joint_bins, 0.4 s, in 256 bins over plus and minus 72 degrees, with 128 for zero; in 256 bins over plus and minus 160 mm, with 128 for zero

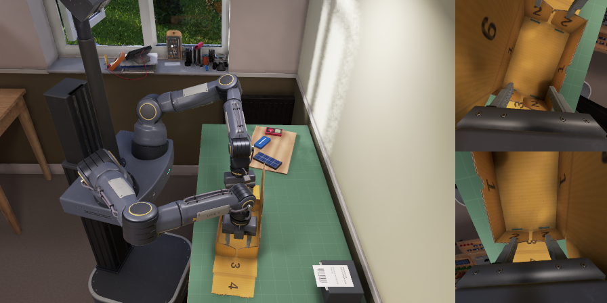R joints 34 69 64 83 -80 83 -58, 545 -202 79, -1 -1 -100, 98 18 -1, 59. L joints 11 68 54 89 -72 63 1, 504 -25 97, 8 -21 -97, -91 -41 1, 73. Torso joints 564. Base. Camera 688 -942 1078, -19 76 -62, 96 27 2

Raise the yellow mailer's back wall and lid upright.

129 128 128 129 126 126 129 141 139 110 123 144 132 128 169 33 129 128 128 128
